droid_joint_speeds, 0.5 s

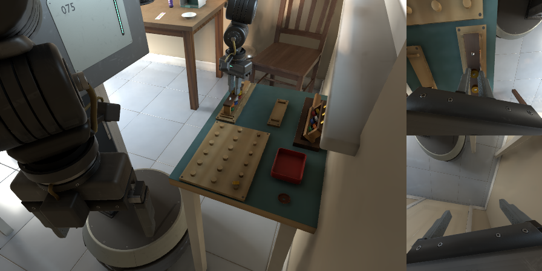R joints 132 47 -126 110 -77 24 -150, 480 -370 272, 0 0 -100, 88 47 0, 110. L joints 98 50 -118 132 -70 -10 -115, 379 321 71, 0 0 -100, -97 23 0, 18. Torso joints 691. Camera 696 -455 588, -39 64 -66, 88 48 -5

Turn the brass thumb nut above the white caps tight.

[0.00, 0.00, 0.00, 0.00, 0.00, 0.00, 0.00, 0.00, -0.02, 0.01, 0.03, 0.00, -0.02, 0.00, -0.14, 0.89, 0.000]
